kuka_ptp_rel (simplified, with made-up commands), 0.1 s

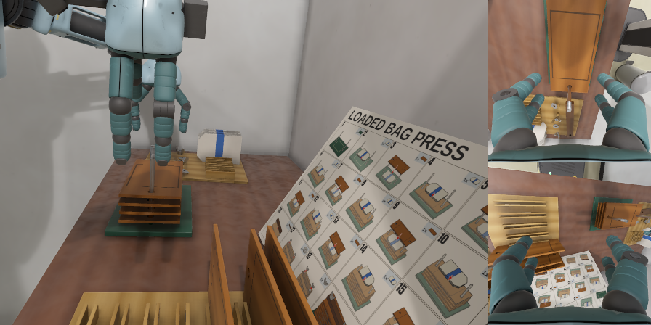R joints 94 69 -84 104 113 -88 -59, 449 -248 265, -4 37 -93, -10 92 38, 106, tips 19 -62 131, 19 61 131, -19 61 131, -19 -61 131. L joints 72 47 -71 119 -99 100 -103, 407 146 184, 1 0 -100, -99 -13 -1, 80, tips 19 48 131, 19 -48 132, -19 -49 131, -19 49 131. Torso joints 740. Base. Camera 517 -639 333, 10 96 -27, 99 -7 10

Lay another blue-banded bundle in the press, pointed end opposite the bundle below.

R: GRIP(107.2)
L: PTP_REL {A1 -0.28, A2 2.50, A3 0.61, A4 -0.57, A5 0.01, A6 -0.13, A7 1.16}
L: GRIP(61.2)
L: SET_thumb({thumb_x 0.0, thumb_y -3.0, thumb_z 0.1})
L: SET_index({index_x 0.0, index_y 3.4, index_z 0.0})
L: SET_middle({middle_x 0.0, middle_y 3.2, middle_z 0.0})
L: SET_ring({ring_x 0.0, ring_y -3.0, ring_z 0.0})
